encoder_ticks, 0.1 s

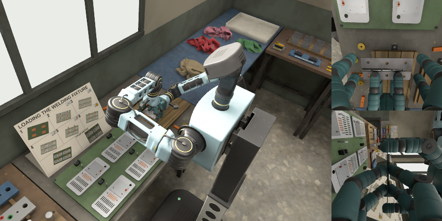R joints 54 60 -91 100 0 50 53, 402 -66 165, -1 100 0, 0 0 100, 0, tips 19 -5 130, 19 7 130, -19 7 130, -19 -5 130. L joints 97 8 -101 94 -84 79 85, 402 -50 170, 0 0 -100, 100 1 0, 93, tips 19 54 131, 19 -55 132, -19 -55 131, -19 55 131. Torso joints 768. Base. Camera -126 741 1139, 35 -62 -70, -81 -57 10
2663,2730,1011,3186,2051,2617,2647,0,19,-5,130,19,7,130,-19,7,130,-19,-5,130,3150,2142,902,3121,1094,2952,3019,93,19,54,131,19,-55,132,-19,-55,131,-19,55,131,768,0,0,2048

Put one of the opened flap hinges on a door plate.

2664,2730,1010,3187,2050,2616,2650,0,19,8,123,19,-15,118,-19,-15,117,-19,16,118,3150,2142,901,3121,1093,2952,3020,86,19,49,131,19,-50,132,-19,-49,131,-19,50,131,768,0,0,2048
